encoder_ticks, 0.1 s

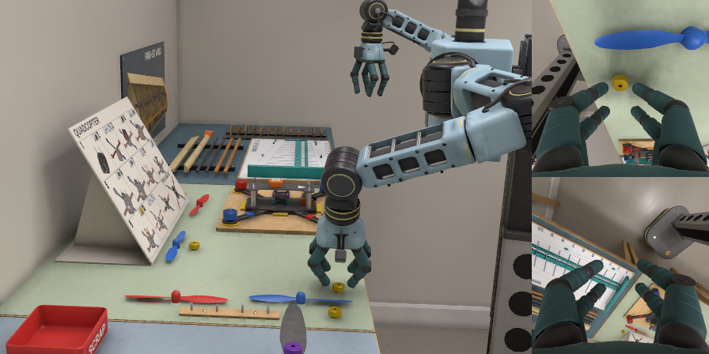R joints 117 98 -91 120 -80 114 70, 325 -422 255, 0 0 -100, -70 71 0, 42, tips 19 -29 131, 19 29 131, -19 29 131, -19 -29 131. L joints 85 126 -111 129 -81 64 7, 227 399 30, 7 -36 -93, 98 20 0, 30, tips 18 23 131, 19 -23 131, -19 -23 131, -19 23 131. Torso joints 723. Base. Camera 9 1534 509, 29 -92 -26, -95 -31 2
3376,3163,1016,3416,1141,3343,2843,42,19,-29,131,19,29,131,-19,29,131,-19,-29,131,3017,3483,779,3512,1122,2782,2125,30,18,23,131,19,-23,131,-19,-23,131,-19,23,131,723,0,0,2048

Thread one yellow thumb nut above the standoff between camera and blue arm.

3376,3163,1016,3416,1141,3343,2843,42,19,-30,131,19,29,131,-19,29,131,-19,-29,131,3013,3477,766,3506,1115,2766,2124,29,18,23,131,19,-23,131,-19,-23,131,-19,23,131,723,0,0,2048
